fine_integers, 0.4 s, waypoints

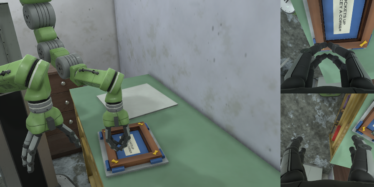R 631 -65 205, 0 0 -100, 0 100 0, 126, tips 18 -74 147, 18 74 147, -18 74 147, -18 -74 147. L 625 178 96, 4 -4 -100, 56 83 0, 0, tips 18 8 147, 18 -7 147, -18 -7 148, -18 7 147. Base. Camera 1250 -259 653, -68 61 -42, 69 73 -5
63146,-6525,20468,-1,-31396,13,12610,1842,-7382,14668,1842,7365,14673,-1842,7365,14673,-1842,-7364,14674,62500,17805,9641,9132,29508,-318,0,1847,751,14658,1842,-682,14693,-1842,-678,14769,-1842,679,14709,0,0,0

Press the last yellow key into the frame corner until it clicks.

63158,-6543,20449,-1,-31392,7,12610,1842,-7381,14669,1842,7362,14675,-1842,7362,14675,-1842,-7362,14675,62152,17063,7497,13565,28145,-169,0,1848,154,14400,1842,260,14271,-1842,414,14243,-1842,-437,14263,16,-2,-4
